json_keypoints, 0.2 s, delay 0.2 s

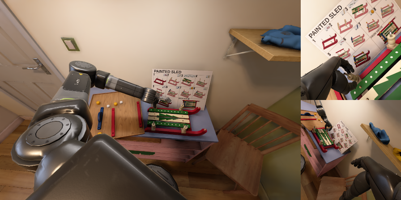R 472 -400 409, 0 0 -100, 57 82 0, 96, tips 15 -12 123, 21 106 124, 4 106 125, -13 107 122, -28 104 102. L 450 269 97, 2 0 -100, -95 -31 -2, 28, tips 14 -26 125, 23 -67 125, 6 -70 126, -10 -42 58, -22 -41 53. Base. Head 34 49. Camera 58 43 659, 54 37 -75, 57 -82 0
{"right": {"points": [471.4, -400.1, 529.4, 438.3, -447.4, 409.3, 504.9, -352.4, 409.6], "thumb": [15.0, -12.0, 123.1], "index": [21.1, 105.7, 124.2], "middle": [4.0, 106.3, 125.3], "ring": [-12.5, 106.7, 121.6], "little": [-28.1, 104.4, 102.2]}, "left": {"points": [447.1, 269.5, 217.1, 427.2, 261.8, 96.6, 472.5, 276.7, 97.6], "thumb": [14.2, -25.8, 124.6], "index": [23.2, -67.2, 125.5], "middle": [6.2, -69.6, 125.7], "ring": [-10.0, -42.4, 58.2], "little": [-21.9, -40.5, 53.5]}, "base": [0.0, 0.0, 0.000], "head": [0.601, 0.849]}

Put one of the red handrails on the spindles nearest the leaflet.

{"right": {"points": [471.4, -400.3, 529.4, 438.2, -447.6, 409.2, 504.8, -352.6, 409.5]}, "left": {"points": [447.8, 275.5, 233.4, 427.0, 268.5, 112.9, 473.8, 281.9, 113.9], "thumb": [14.3, -24.8, 124.5], "index": [23.2, -68.2, 125.5], "middle": [6.2, -69.4, 125.7], "ring": [-10.0, -39.6, 63.5], "little": [-20.9, -39.7, 58.4]}, "base": [0.1, 0.0, 0.000], "head": [0.599, 0.849]}
